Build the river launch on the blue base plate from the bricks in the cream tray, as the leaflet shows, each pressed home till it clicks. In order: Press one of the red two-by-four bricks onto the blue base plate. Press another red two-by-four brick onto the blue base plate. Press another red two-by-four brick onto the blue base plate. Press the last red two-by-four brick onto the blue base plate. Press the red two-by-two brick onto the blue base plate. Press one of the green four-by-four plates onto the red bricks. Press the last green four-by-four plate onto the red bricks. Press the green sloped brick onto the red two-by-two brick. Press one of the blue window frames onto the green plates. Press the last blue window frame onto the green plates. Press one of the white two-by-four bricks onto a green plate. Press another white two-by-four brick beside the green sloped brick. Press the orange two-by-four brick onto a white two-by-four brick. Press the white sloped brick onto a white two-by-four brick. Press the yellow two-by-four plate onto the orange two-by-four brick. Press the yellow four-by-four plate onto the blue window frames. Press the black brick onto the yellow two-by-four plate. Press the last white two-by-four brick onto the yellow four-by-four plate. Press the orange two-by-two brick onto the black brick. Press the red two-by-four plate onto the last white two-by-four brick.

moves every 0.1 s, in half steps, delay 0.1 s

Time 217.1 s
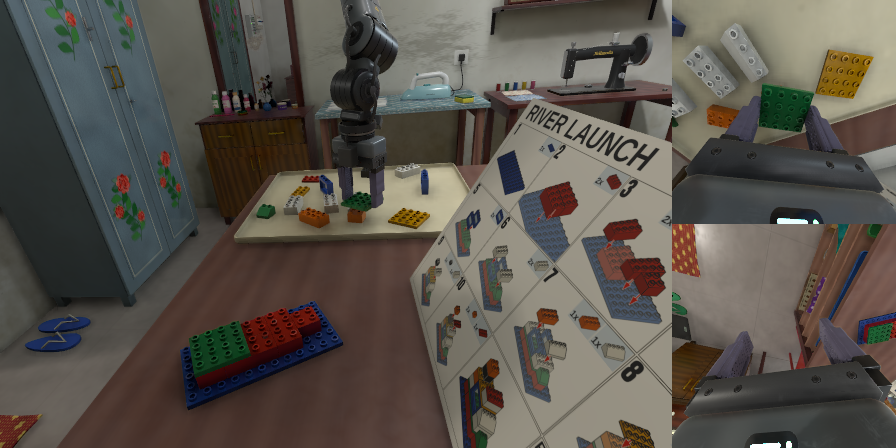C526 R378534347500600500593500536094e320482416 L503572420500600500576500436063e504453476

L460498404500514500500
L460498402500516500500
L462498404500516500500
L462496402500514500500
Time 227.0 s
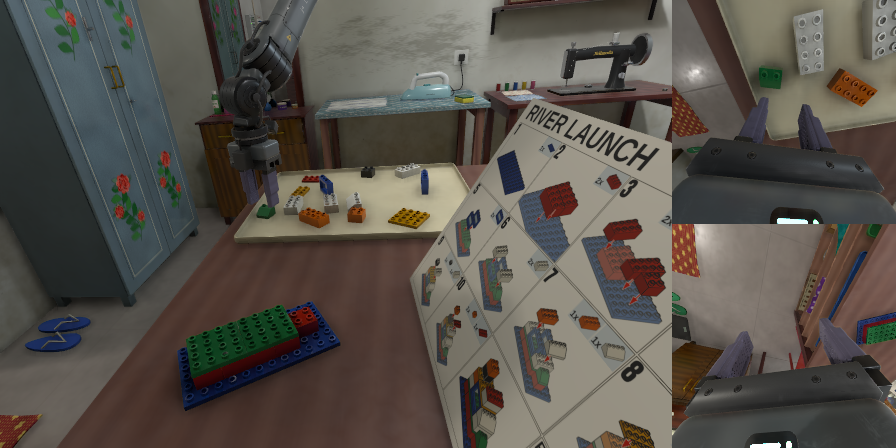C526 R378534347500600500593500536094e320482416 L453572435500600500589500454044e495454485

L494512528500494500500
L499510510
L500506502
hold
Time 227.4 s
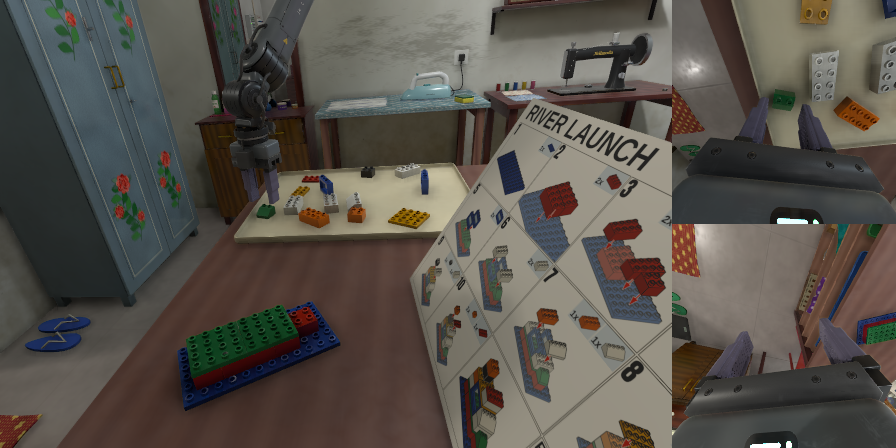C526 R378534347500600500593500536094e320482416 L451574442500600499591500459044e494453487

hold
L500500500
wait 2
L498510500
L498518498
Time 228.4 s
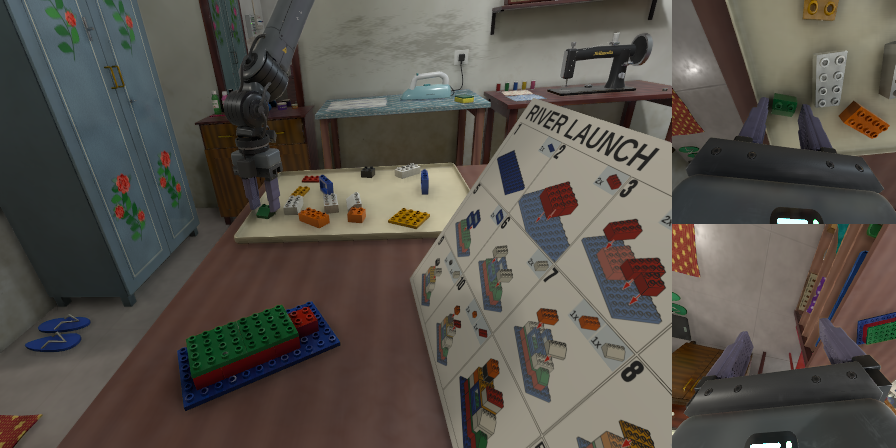C526 R378534347500600500593500536094e320482415 L451579442500600499591500459044e491455486

hold
hold
L502500500500500500476
hold
hold
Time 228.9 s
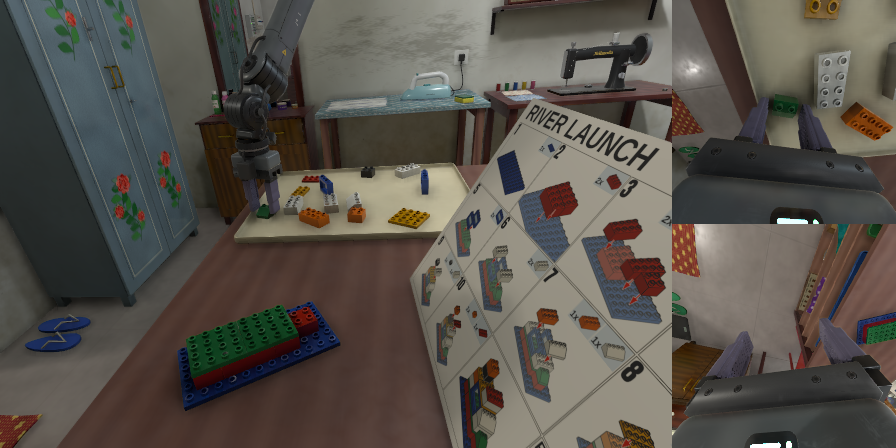C526 R378534347500600500593500536094e320482415 L451580442500600500591500459044e491456486

hold
hold
hold
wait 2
L500490500
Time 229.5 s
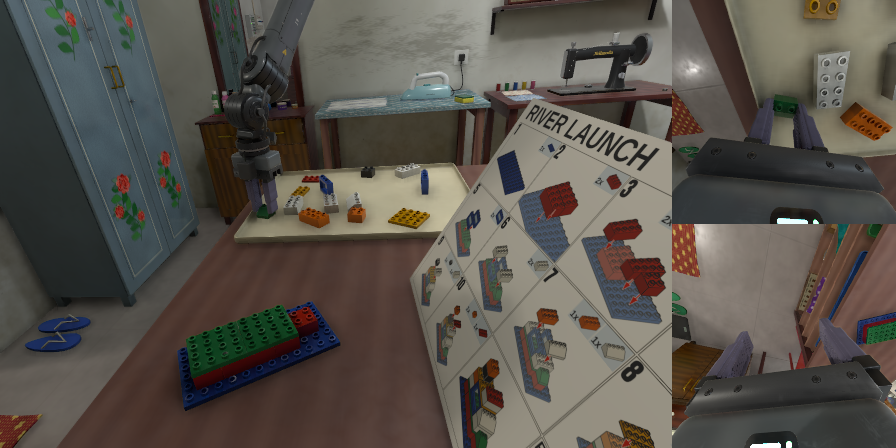C526 R378534347500600500593500536094e320482416 L451580442500600500591500459030e491456486

L500478498
L503476494500494500500
L504480486500488500500
L508484473500480500500
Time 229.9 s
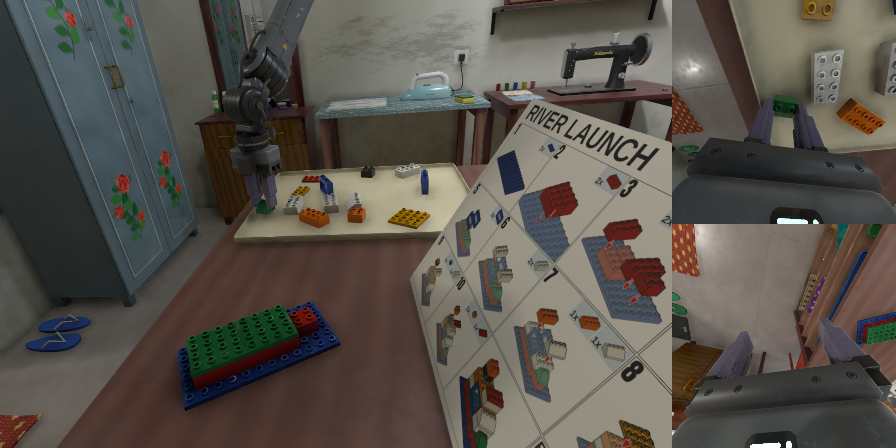C526 R378534347500600500593500536094e320482416 L451576441500600500592500460030e492454487

L513486461500472500500
L514490453500468500500
L514492451500464500500
L515494449500464500500
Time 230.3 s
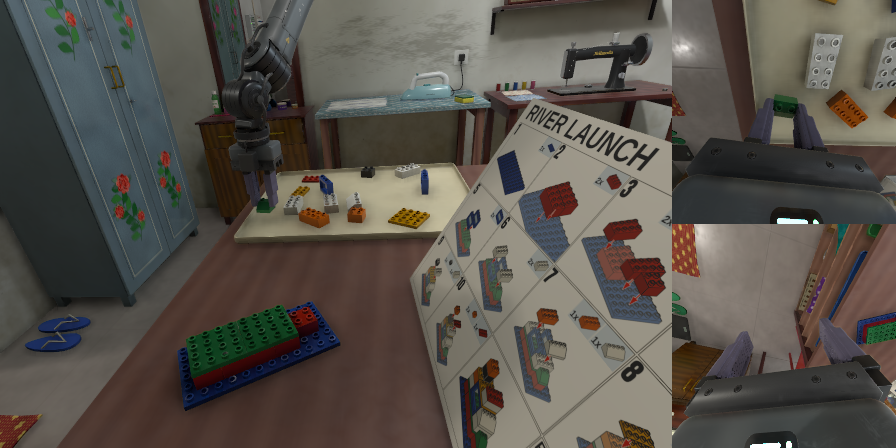C526 R378534347500600500593500536094e320482416 L454573432500600500598500482030e489456487

L517496450500464500500
L517496450500462500500
L517496450500462500500
L515498449500464500500
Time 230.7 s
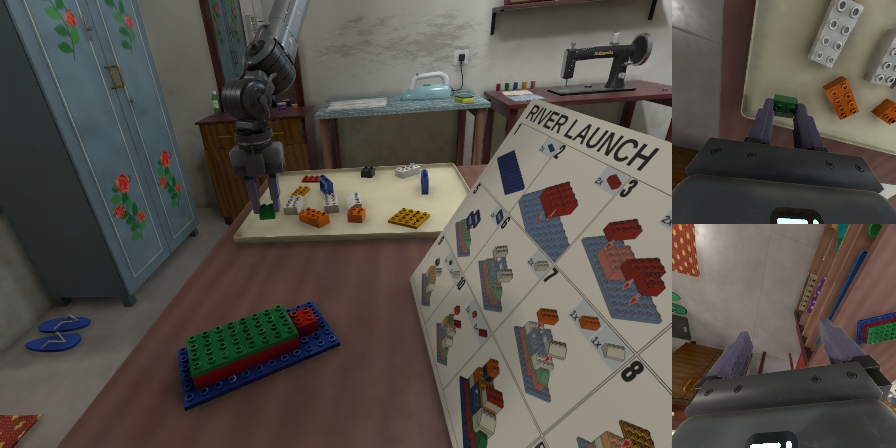C526 R378534347500600500593500536094e320482415 L457572423500600500600500507030e484460487

L517498450500464500500
L517496450500462500500
L517496450500462500500
L515498449500464500500
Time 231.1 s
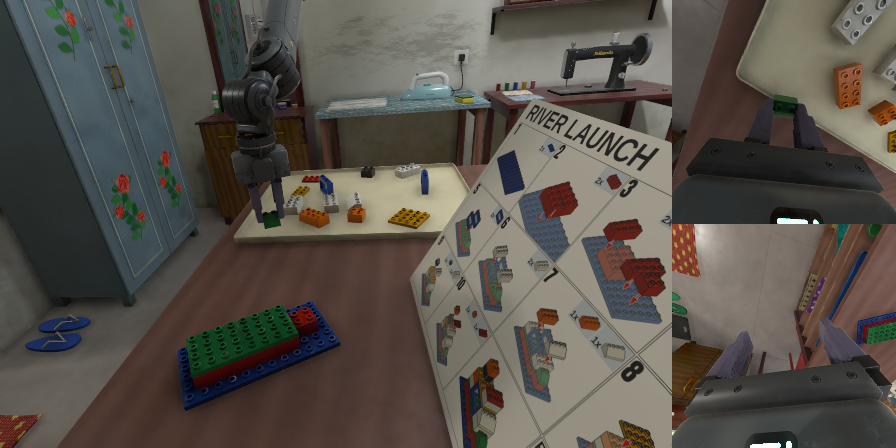C526 R378534347500600500593500536094e320482415 L461571411500600499594500535030e475466484

L515498447500464500500
L517496450500464498500
L517496450500464498500
L517496450500462500500
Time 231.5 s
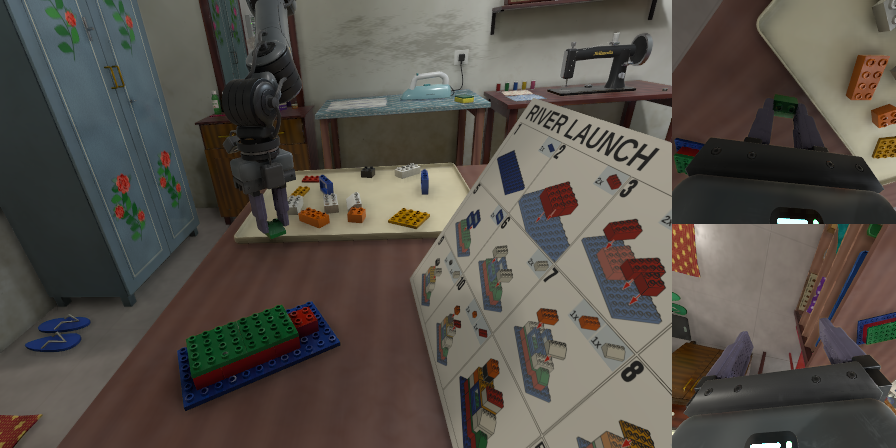C526 R378534347500600500593500536094e320482415 L464571400500600500580500560030e464473478

L515496449500462500500
L515496449500464500500
L517498450500464500500
L519498450500462498500
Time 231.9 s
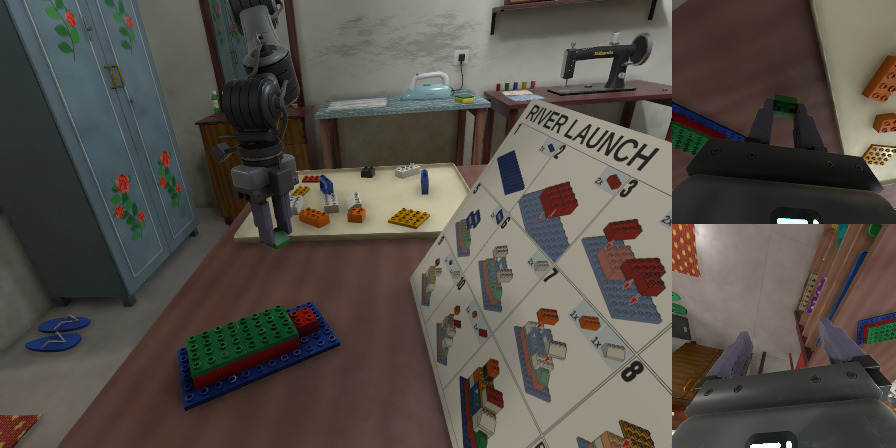C526 R378534347500600500593500536094e320482415 L467570389500600500560500580030e456479470

L517496450500462498500
L517496450500464500500
L517496450500464500500
L517496450500464500500
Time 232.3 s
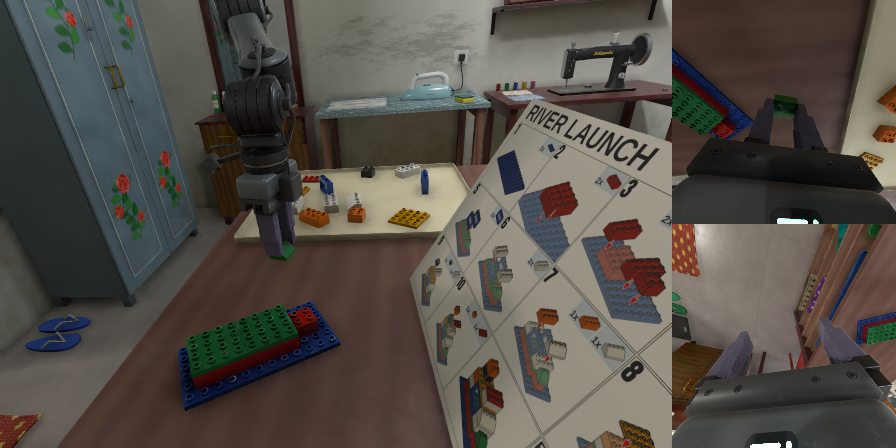C526 R378534347500600500593500536094e320482415 L471569378500600500534500594030e451483459

L514496451500464500500
L514498451500462500500
L517498450500462498500
L517496450500464498500
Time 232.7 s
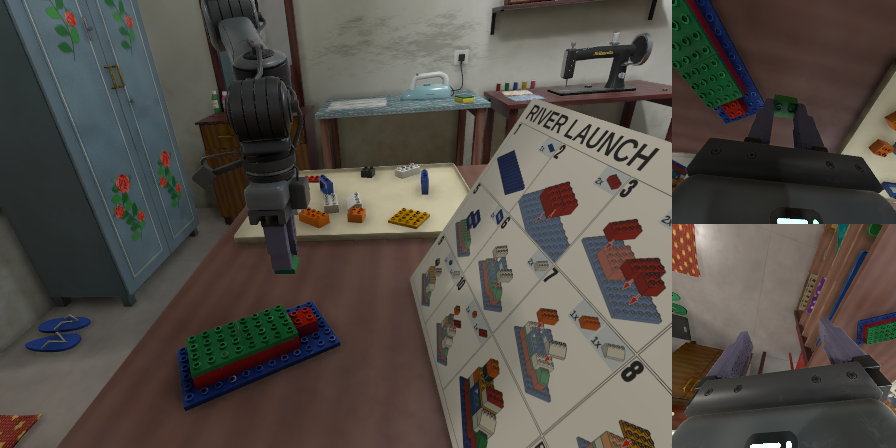C526 R378534347500600500593500536094e320482415 L474569367500600500506500600030e450485449

L517498450500464500500
L517500450498464500500
L517500450498464500500
L514502457500468498500
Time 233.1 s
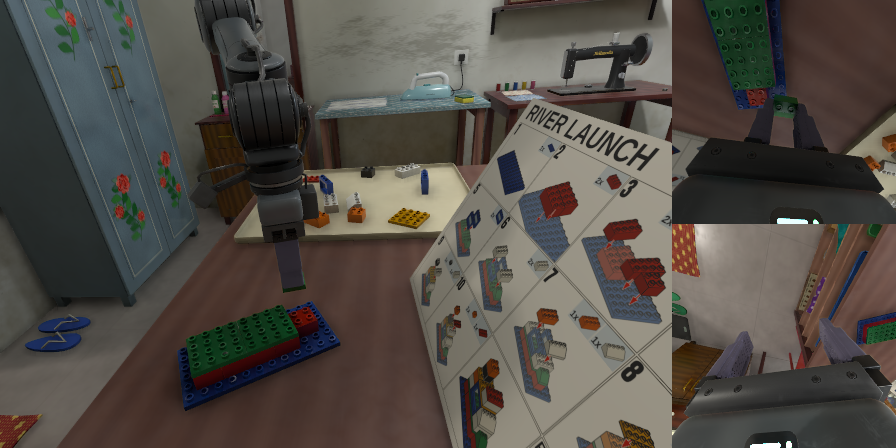C526 R378534347500600500593500536094e320482415 L478568356500600500478500598030e450485437

L513504463500472498500
L509506475500480500500
L504508486500490500500
L501508494500496500500
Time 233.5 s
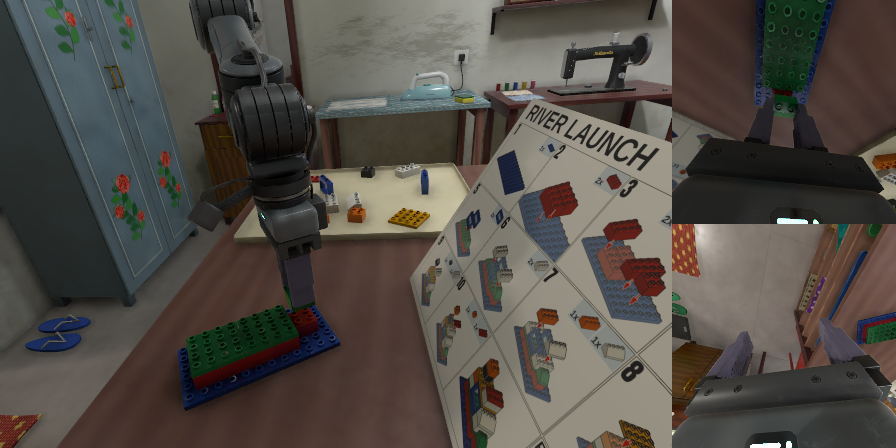C526 R378534347500600500593500536094e320482415 L481569348500600500458500591030e452485428

L500506498
L500506500
hold
hold
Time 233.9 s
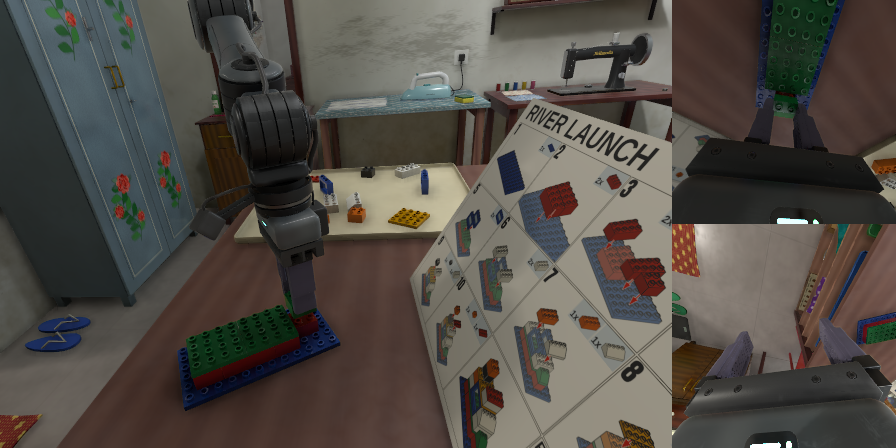C526 R378534347500600500593500536094e320482415 L481571347500600500456500590030e452485427

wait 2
L500504500
L500508502
L500510500e508498499
L500510500
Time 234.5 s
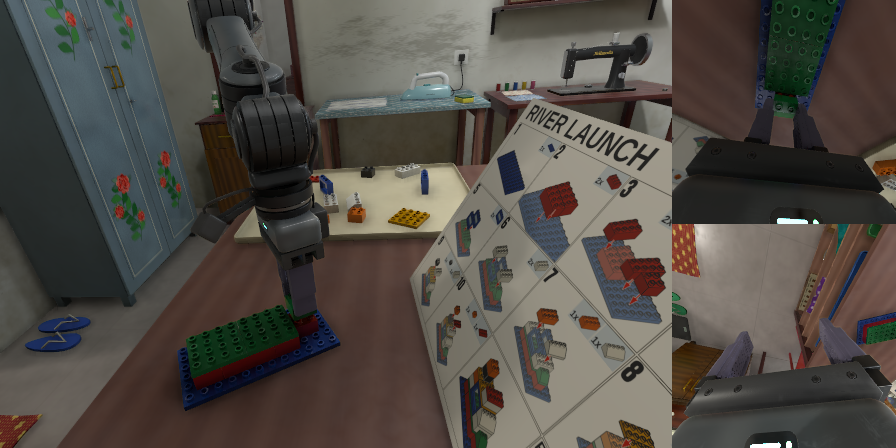C526 R378534347500600500593500536094e320482416 L481572347500600500456500590030e452485427

R500500500 L502508500
L498504498
L498504500
L498506500
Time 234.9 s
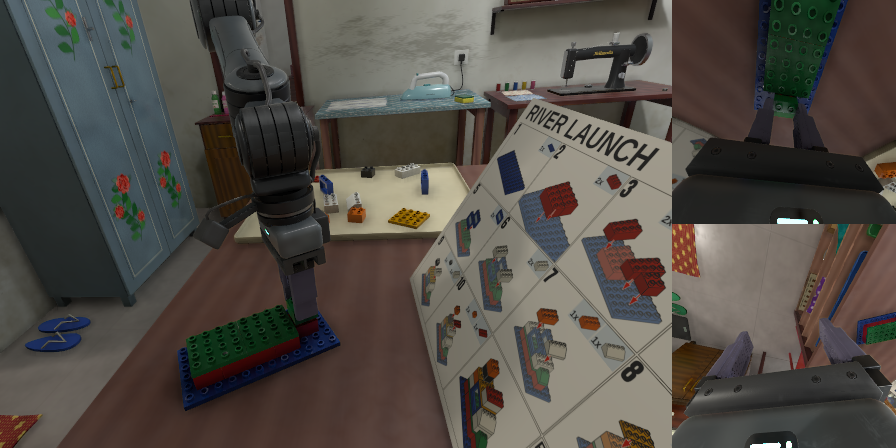C526 R378534347500600500593500536094e320481416 L481573347500600500456500590030e453484426

L498510502
L497514506
L495520505
L495524507
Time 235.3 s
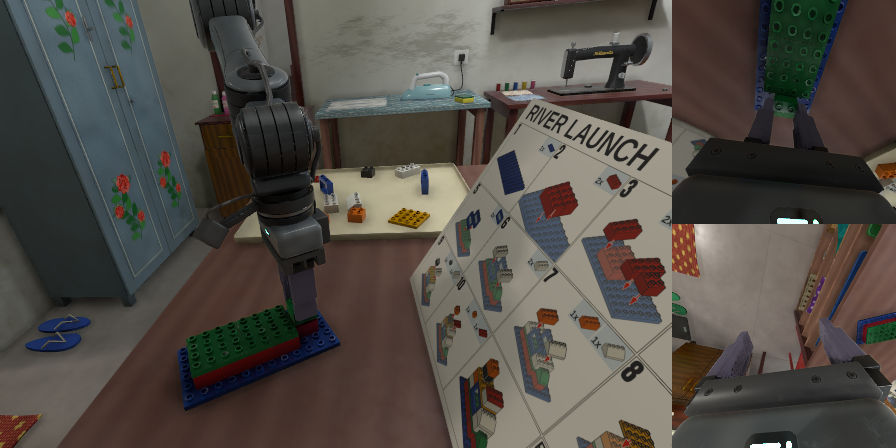C526 R378534347500600500593500536094e320481416 L481573347500600500457500590030e453484426

L495526507
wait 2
L498512504
L500502502
L500500500
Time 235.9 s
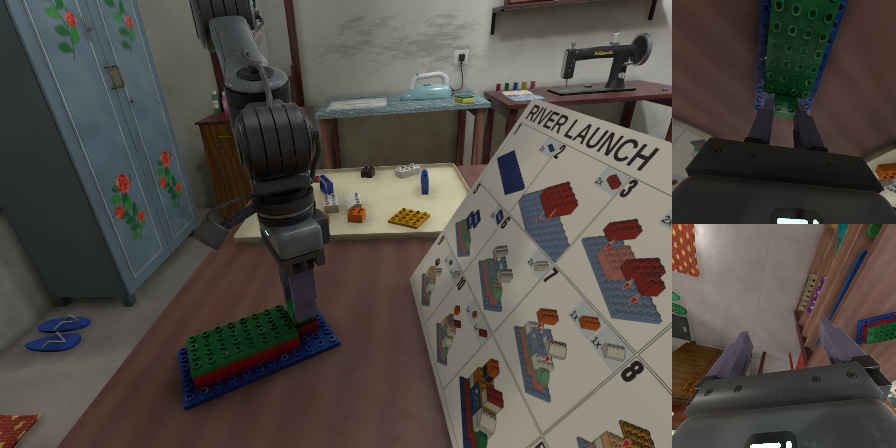C526 R378534347500600500593500536094e320481415 L481574347500600500457500590030e453484426

L498500500500498500500
L498502500
L498506502
L500508502
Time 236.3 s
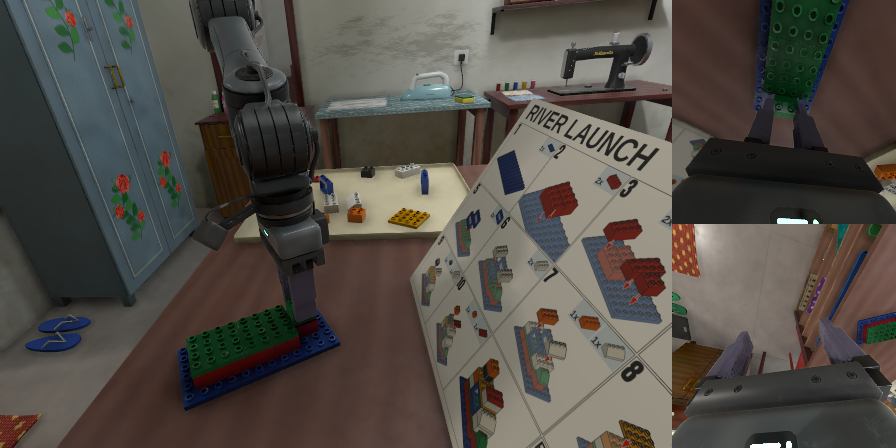C526 R378534347500600500593500536094e320482416 L481574347500600500456500590030e453485426

L498514504
L497518506
L497518508
L497516508
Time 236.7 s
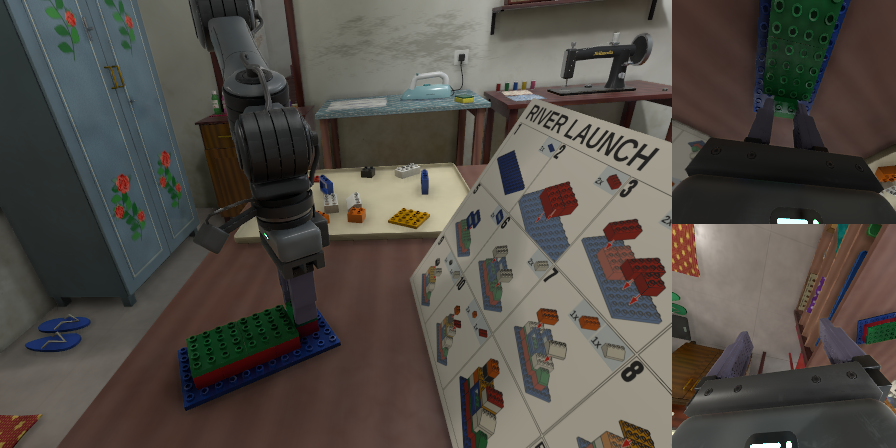C526 R378534346500600500593500536094e320481416 L481575347500600500456500590030e453484426

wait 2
L498510504
L500504502502500500510
L500502502502500500509
hold
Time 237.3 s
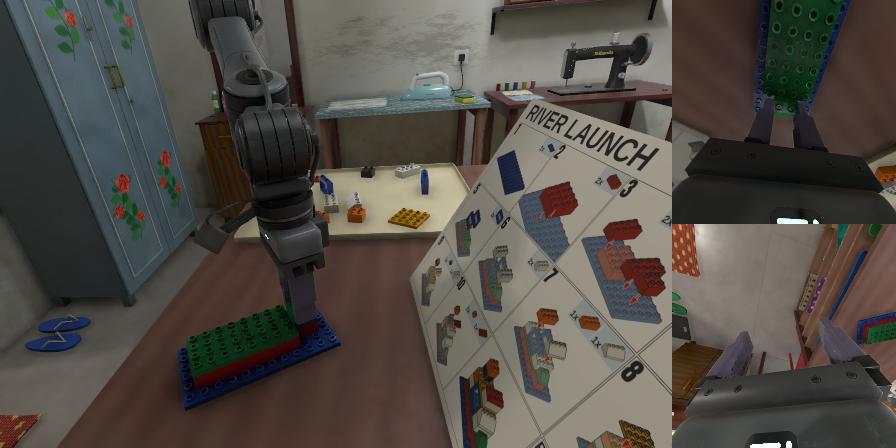C526 R378534347500600500593500536094e320482416 L481575347500600500456500590030e453484426

hold
L500500500
hold
hold
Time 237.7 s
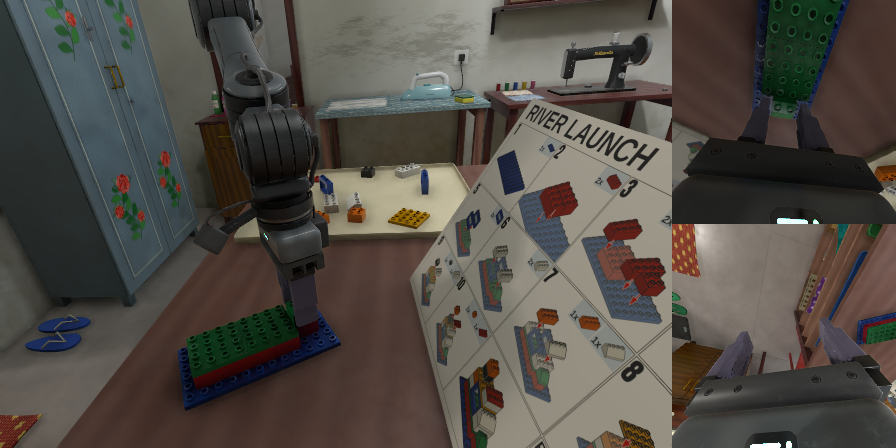C526 R378534347500600500593500536094e320481416 L480575347500600500456500590039e453484426

L500490500
L502476502
L507454511500502500500
L513440524500504500500
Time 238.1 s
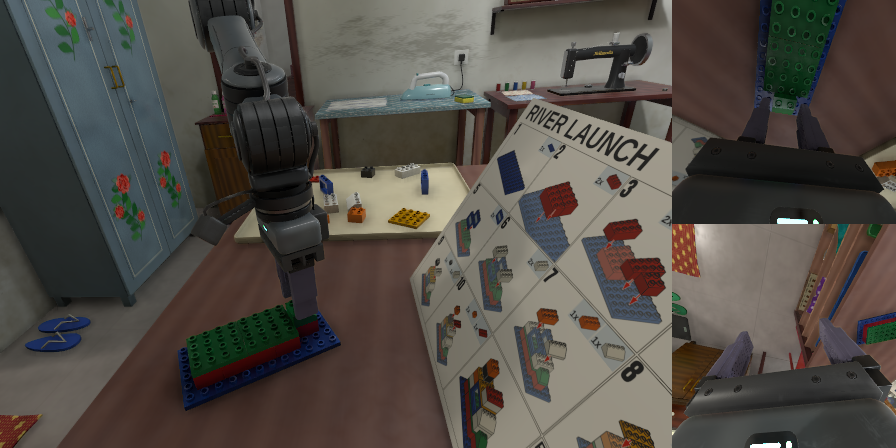C526 R378534347500600500593500536094e320481416 L481571347500600500456500590039e452485427

L526444548500506500500
L537458571500510500536
L547478589500514500500
L551494593500516500500
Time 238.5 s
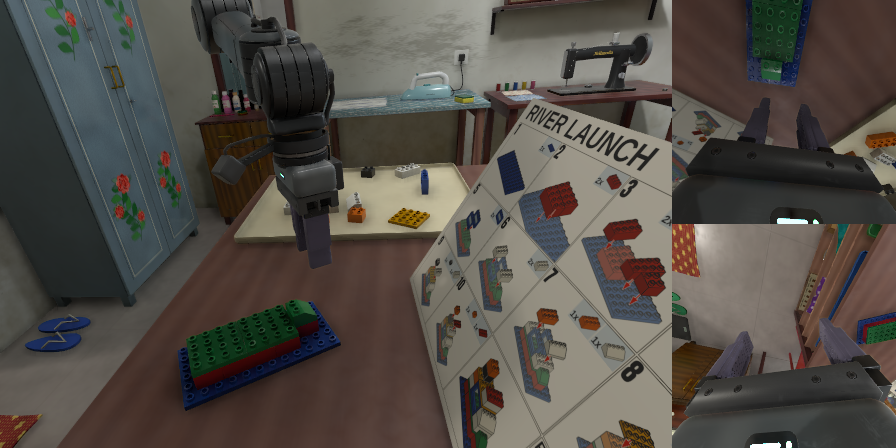C526 R378534347500600500593500536094e320481416 L487560359500600500461500592039e449485437

L552502595500514500500
L554506596502514500500
L554510596502516500500
L553508593500516500500
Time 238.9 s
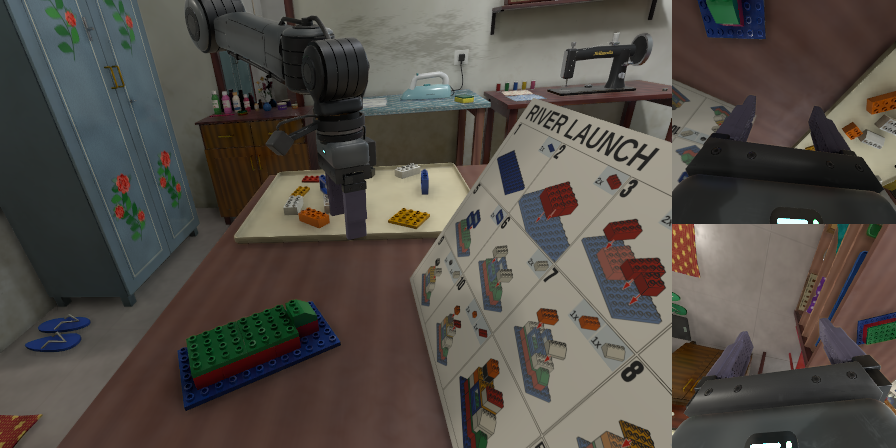C526 R378534347500600500593500536094e320481416 L499560380500600500472500596075e444485447

L552508595500514500500e490496519
L552508595500514500500
L554508596500514500500
L551508593500514500500
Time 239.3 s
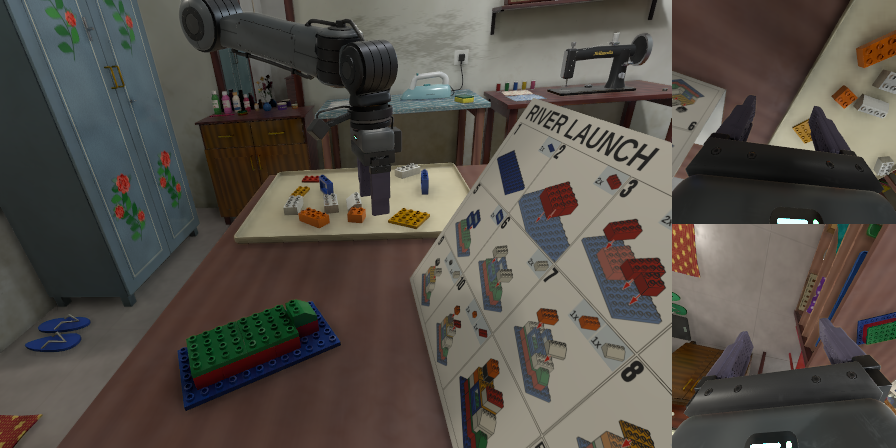C526 R378534347500600500593500536094e320481416 L511562401500600500484500599075e441484450

L551506593502514498500
L553506593502514498500
L555506594500514500500
L555506594500514500500
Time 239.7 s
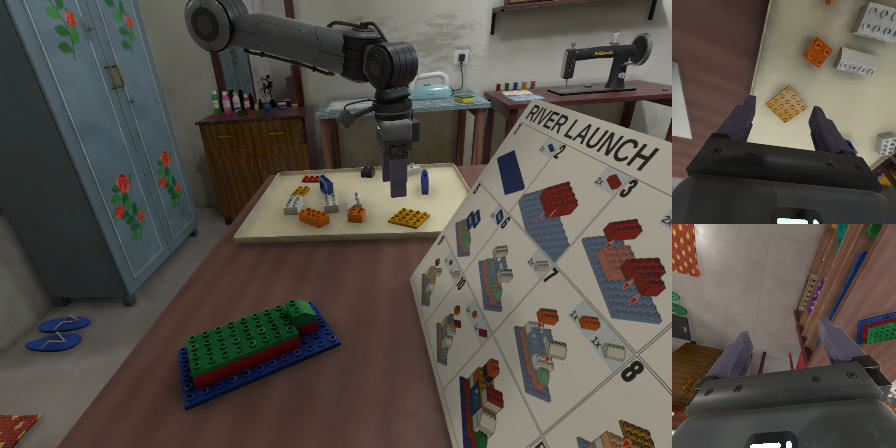C526 R378534347500600500593500536094e320481416 L522564422500600500495500600075e443484452

L553508593500514500500
L552508595500516500500e554492535
L552506595502516500500
L552508595502514500500
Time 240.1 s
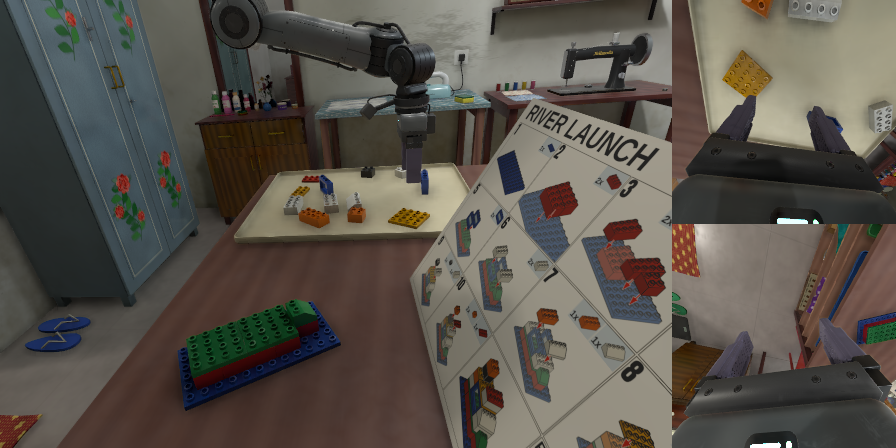C526 R378534347500600500593500536094e320481416 L534565443500600500507500600075e453483456

L546510581500512500500
L538512567500510500500
L526514548500506500500
L515512526500504498500
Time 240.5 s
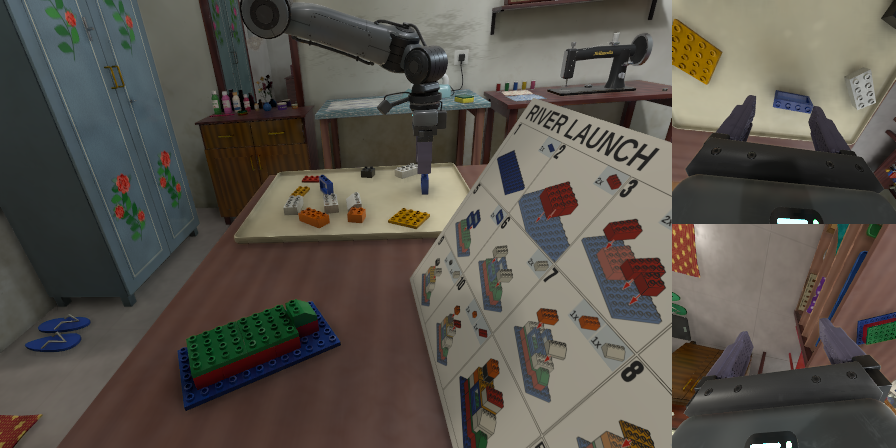C526 R378534347500600500593500536094e320481416 L544568460500600500515500599075e465479464

L505510511
hold
L500502500
hold
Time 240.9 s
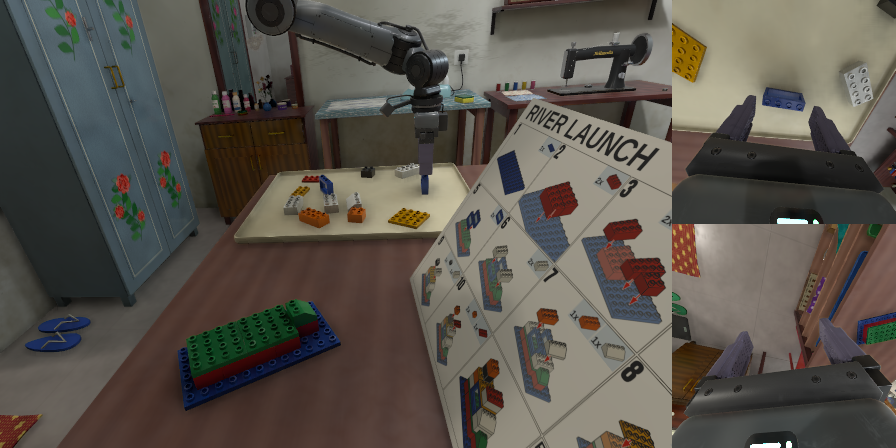C526 R378534347500600500593500536094e320481416 L545569462500600500517500599075e468478466

hold
L498518500
L500534500
L500538502
L502534500
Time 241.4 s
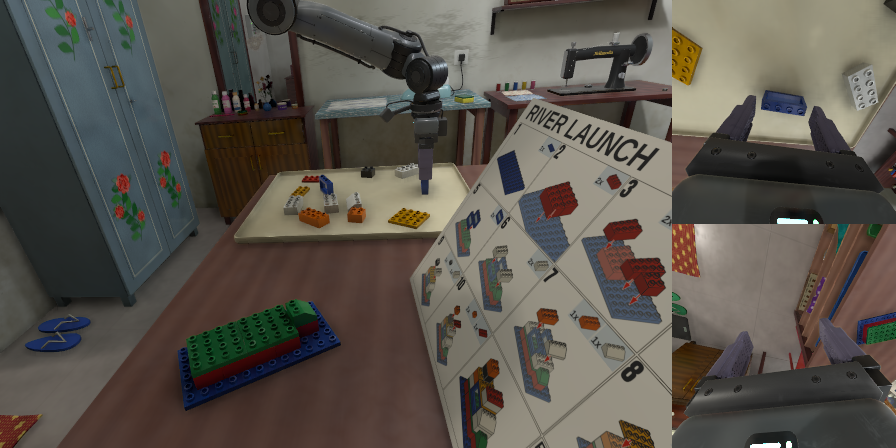C526 R378534347500600500593500536094e320481416 L545573462500600500516500599075e469477466

L500524500
L500512500
L500502500
hold
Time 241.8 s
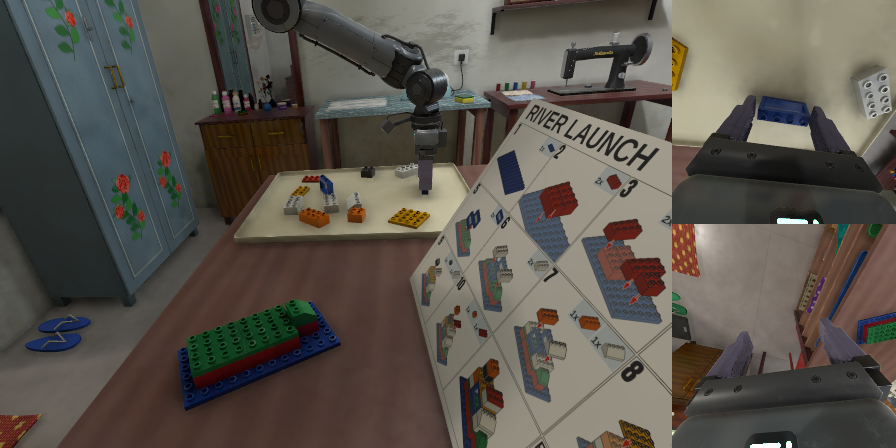C526 R378534347500600500593500536094e320481416 L545579462500600500516500599075e472477466

hold
L500500500500500500476
hold
L500500500
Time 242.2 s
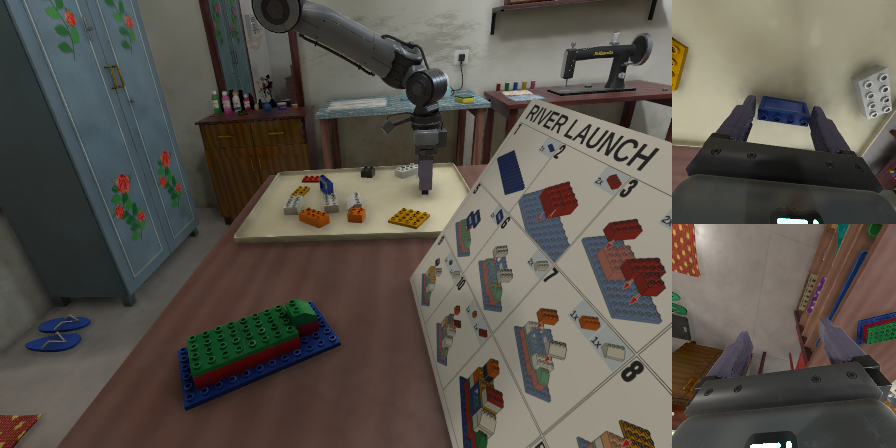C526 R378534347500600500593500536094e320481416 L545579462501600500516500599075e472477466

hold
hold
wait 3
L500490500
L498480498
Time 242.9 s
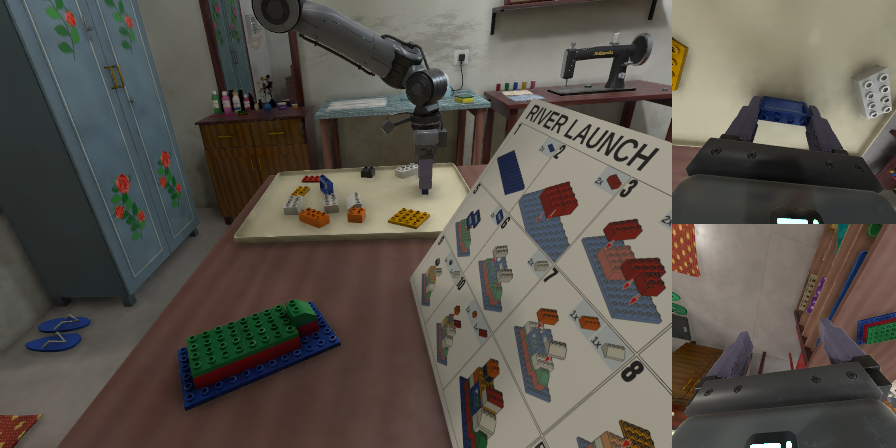C526 R378534347500600500593500536094e320481416 L545579462501600500516500599063e472477466

L491474489500502502500
L481474473500506502500
L464478449500512500500
L449484429500516500500
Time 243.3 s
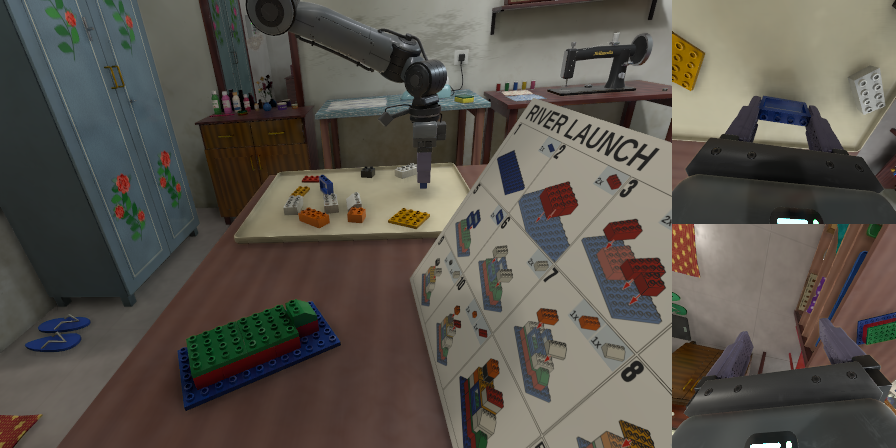C526 R378534347500600500593500536094e320481416 L543573459500600500519500598063e467478466

L440490416500518500500
L439492411500520500500
L439492411500520502500
L437494413500520502500
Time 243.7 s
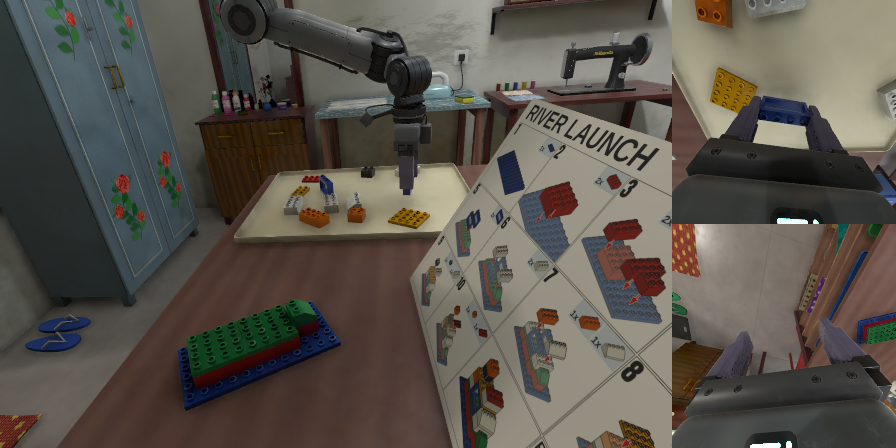C526 R378534347500600500593500536094e320481415 L531570442501600500532500595063e455481463

L437494411498520500500
L437494411498520500500
L439494411500520500500
L439494411500520500500
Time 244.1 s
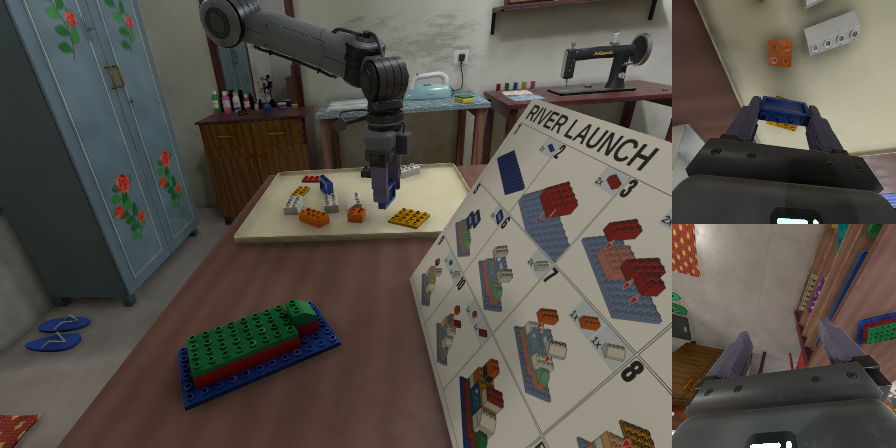C526 R378534347500600500593500536094e320481415 L517569422500600500546500589063e446482461

L437494413500520502500
L437494411500522502500
L439494411500522500500
L439494411500520500500
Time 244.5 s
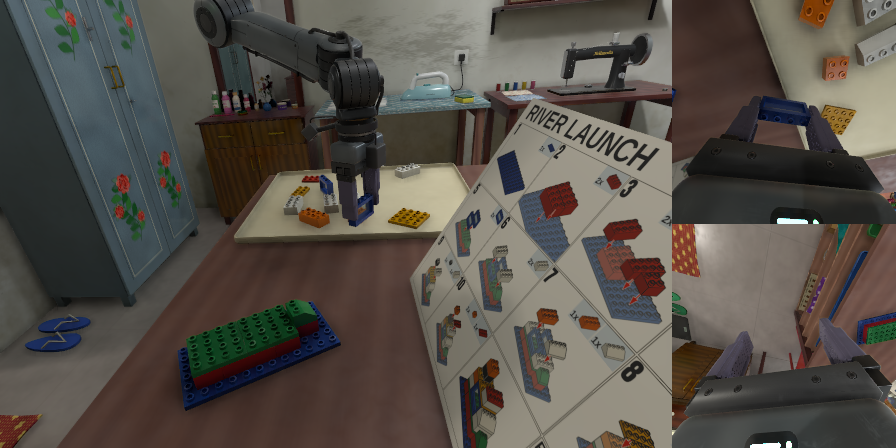C526 R378534347500600500593500536094e320481415 L503567403500600500560500580063e445482461

L439492411498520500500
L439492411498520500500
L439494413500520500500
L437494411500520502500
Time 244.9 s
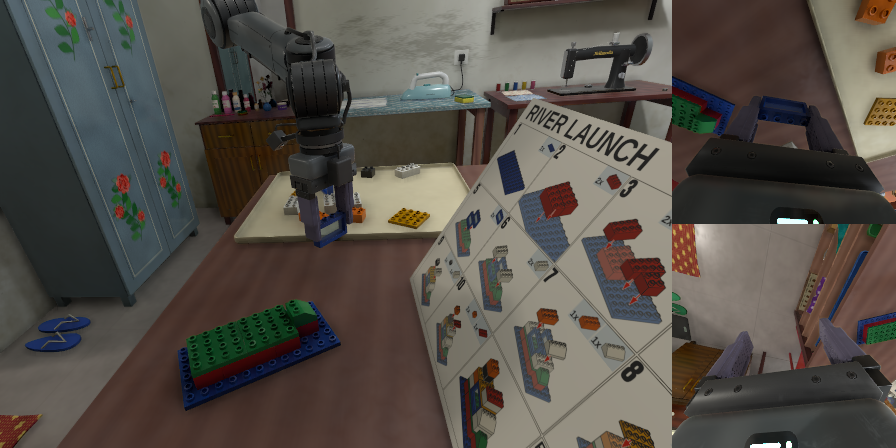C526 R378534347500600500593500536094e320481415 L489566383500600500571500570063e449483457

L437494411500520502500
L439492411500520500500
L439494411500520500500
L439496413500520500500
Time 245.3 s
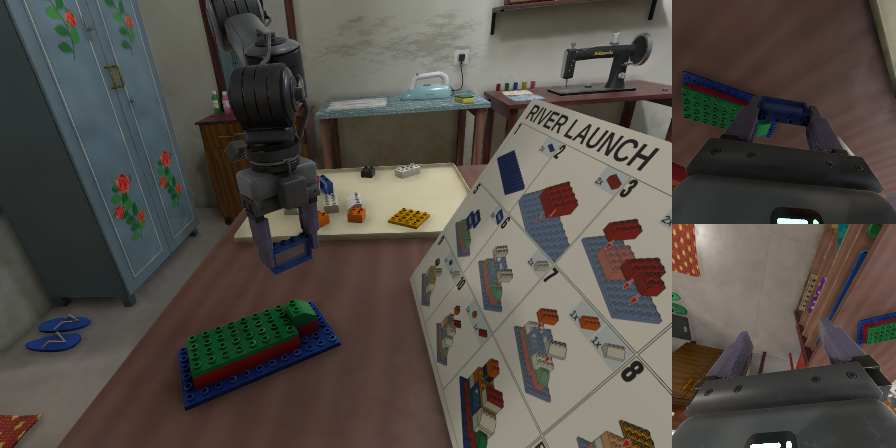C526 R378534347500600500593500536094e320481415 L475564364500600500581500558063e453485447

L443498422498518500500
L454500436498516502500
L469506458500510502500
L483510476500506500500
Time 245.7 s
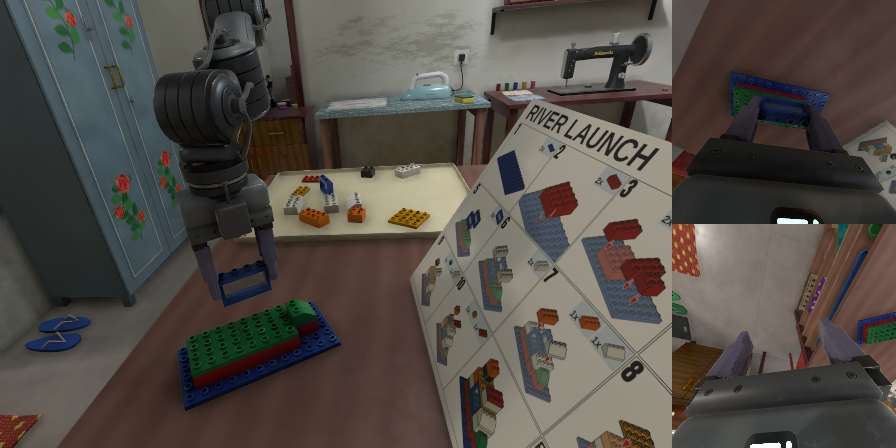C526 R378534347500600500593500536094e320481415 L463564347500600500589500546063e456485433

L493510489
L498506498
L500504500
L500504502
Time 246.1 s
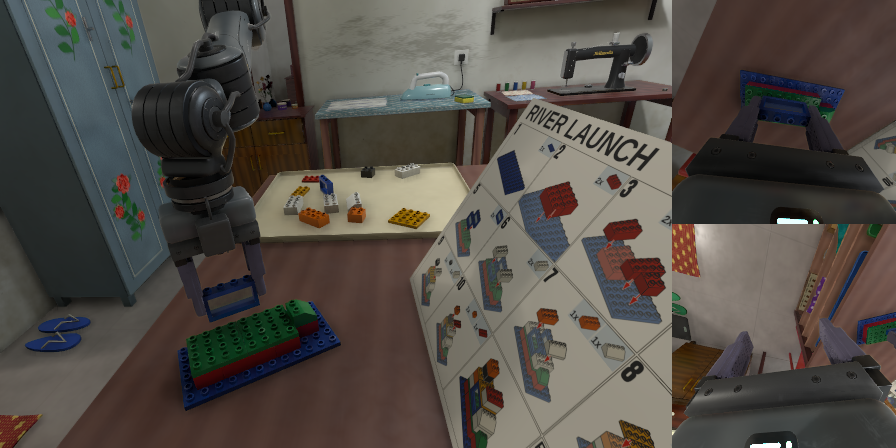C526 R378534347500600500593500536094e320481415 L460566343500600500590500544063e456484429

hold
hold
hold
L500508498
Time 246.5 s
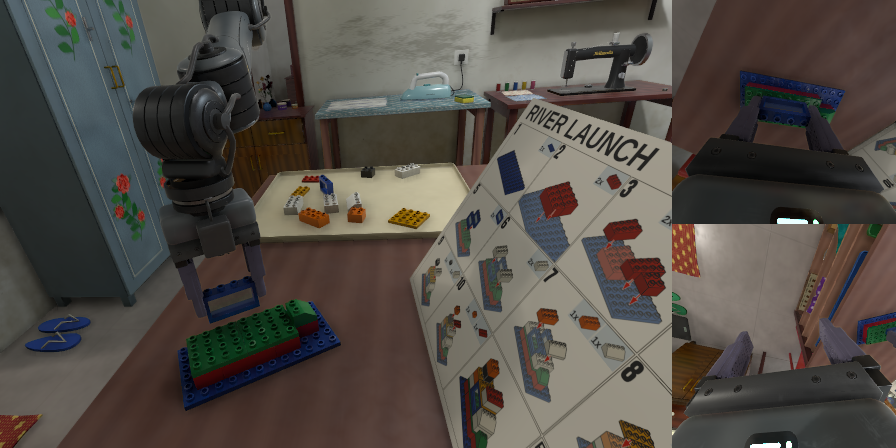C526 R378534347500600500593500536094e320481416 L460566343500600500590500544063e456484429

L500516498
L502516498
L502516500
L500512500
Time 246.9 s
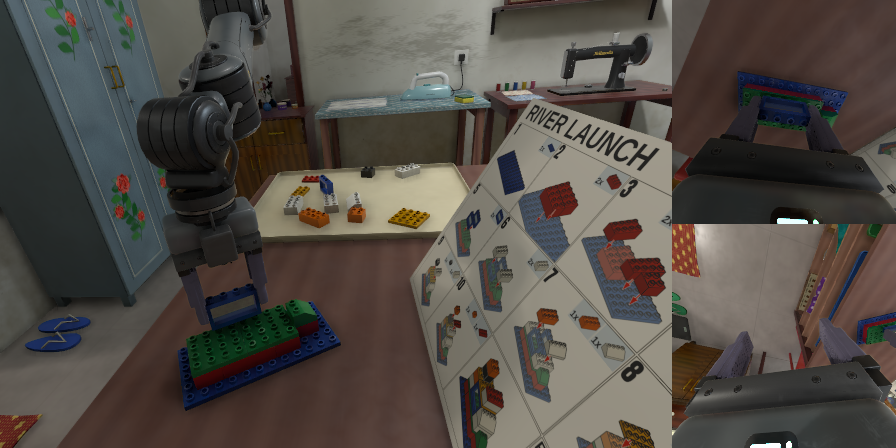C526 R378534347500600500593500536094e320481416 L460569343500600500590500544063e457484428

L498510500
L498510502
L496514503
L495520505
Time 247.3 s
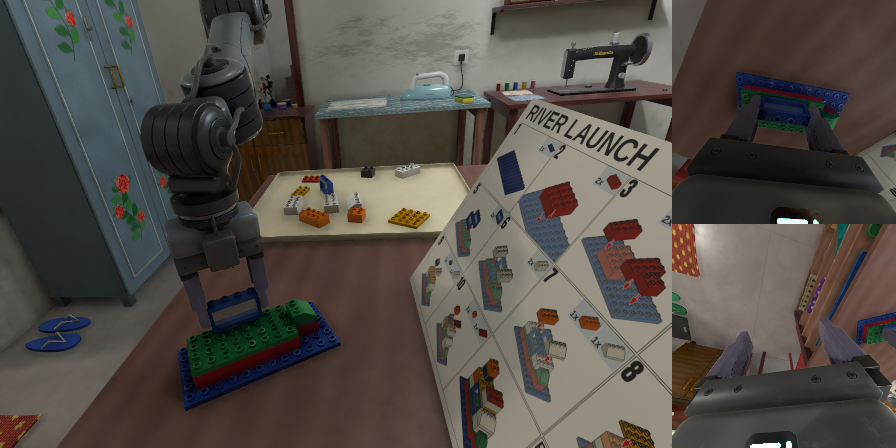C526 R378534347500600500593500536094e320481416 L460570343500600500590500544063e457484427

L495524505
hold
hold
L495524507
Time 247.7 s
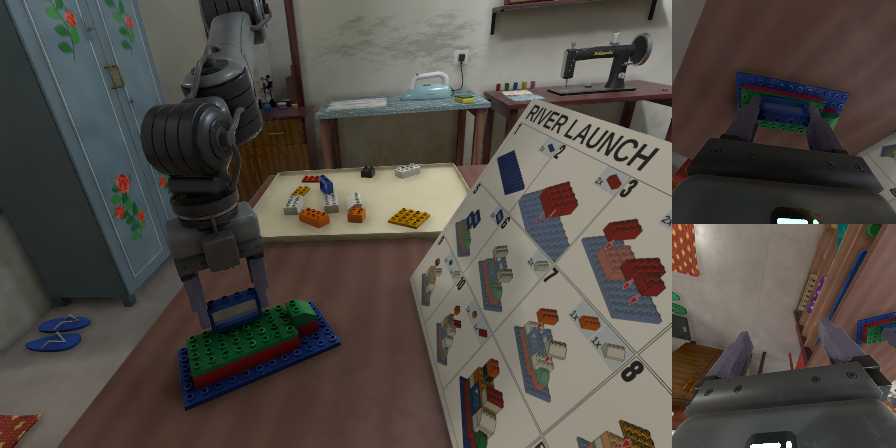C526 R378534347500600500593500536094e320481415 L460571343500600500590500544063e457484427

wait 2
L498512504
L500502500
L498498500
hold
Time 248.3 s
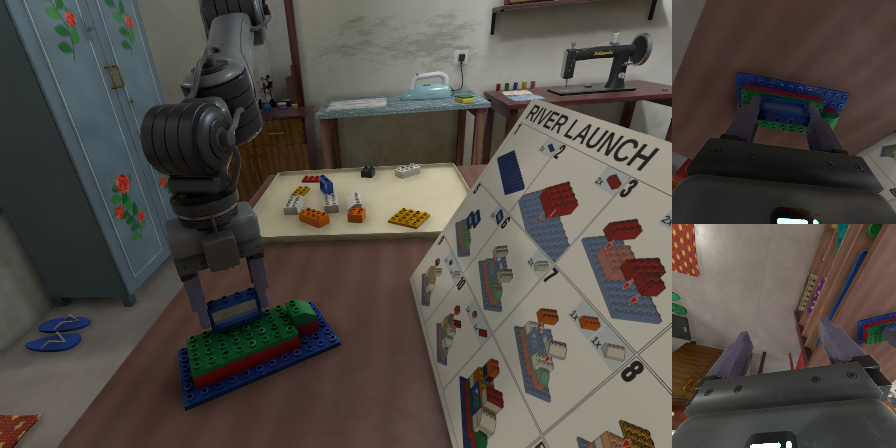C526 R378534347500600500593500536094e320482415 L460571343500600500590500544063e457484427

L500500500
L500504500
L498508502
L498512504
